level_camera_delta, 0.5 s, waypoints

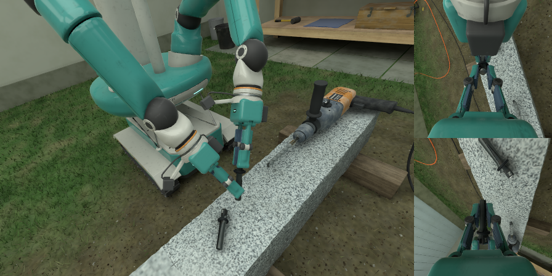R 6 385 295, 57 77 -27, -32 51 80, 13. L 28 335 335, -21 79 -57, -29 51 81, 17. Camera 762, -9 61 79, 99 15 0

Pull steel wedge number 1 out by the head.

R500500500500500500487 L503490506500500500491
